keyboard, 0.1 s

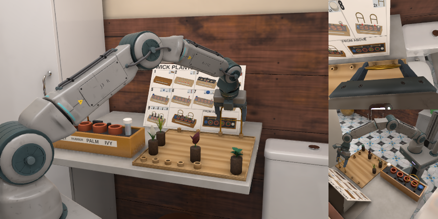R 249 336 1146, 17 86 47, 94 0 -35, 85. Camera 427, -1 25 97, 100 2 0

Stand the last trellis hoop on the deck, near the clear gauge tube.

> r4 x10
